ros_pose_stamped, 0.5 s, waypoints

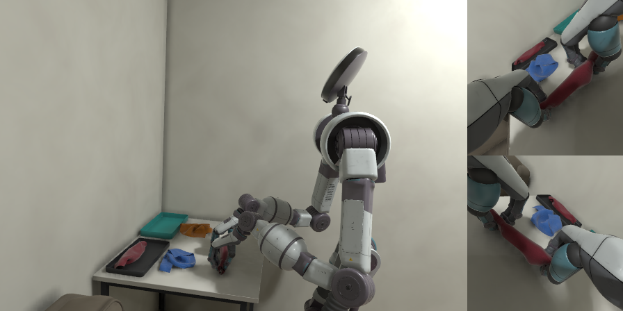R 517 -25 33, 0 0 -100, 94 35 0, 3, tips 21 49 150, 30 71 152, 6 73 153. L 491 135 34, 0 0 -100, -100 5 0, 5, tips 23 -47 152, 30 -73 154, 6 -71 153. Base. Camera 266 1400 704, 16 -98 -14, -98 -17 6
right_pose: {position: {x: 0.5174, y: -0.0247, z: 0.0328}, orientation: {x: -0.571, y: -0.821, z: 0.001, w: 0.001}}
right_gripper: {position: 0.0030}
right_thumb: {thumb_x: 0.0208, thumb_y: 0.0488, thumb_z: 0.1501}
right_index: {index_x: 0.0295, index_y: 0.0712, index_z: 0.1522}
right_middle: {middle_x: 0.0063, middle_y: 0.0732, middle_z: 0.1528}
left_pose: {position: {x: 0.4909, y: 0.1346, z: 0.0344}, orientation: {x: -0.689, y: 0.725, z: -0.002, w: 0.000}}
left_gripper: {position: 0.0048}
left_thumb: {thumb_x: 0.0228, thumb_y: -0.0468, thumb_z: 0.1517}
left_index: {index_x: 0.0297, index_y: -0.0735, index_z: 0.1541}
left_middle: {middle_x: 0.0060, middle_y: -0.0706, middle_z: 0.1531}
base: {forward: 0.0000, left: 0.0000, turn_left: 0.000}

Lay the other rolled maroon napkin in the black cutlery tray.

right_pose: {position: {x: 0.5199, y: -0.0271, z: 0.0516}, orientation: {x: -0.572, y: -0.821, z: 0.002, w: 0.001}}
right_gripper: {position: 0.0005}
right_thumb: {thumb_x: 0.0234, thumb_y: 0.0575, thumb_z: 0.1472}
right_index: {index_x: 0.0292, index_y: 0.0665, index_z: 0.1505}
right_middle: {middle_x: 0.0063, middle_y: 0.0703, middle_z: 0.1518}
left_pose: {position: {x: 0.4931, y: 0.1356, z: 0.0532}, orientation: {x: -0.688, y: 0.726, z: -0.001, w: -0.001}}
left_gripper: {position: 0.0000}
left_thumb: {thumb_x: 0.0237, thumb_y: -0.0607, thumb_z: 0.1467}
left_index: {index_x: 0.0290, index_y: -0.0632, index_z: 0.1510}
left_middle: {middle_x: 0.0061, middle_y: -0.0681, middle_z: 0.1520}
base: {forward: 0.0000, left: 0.0002, turn_left: 0.000}
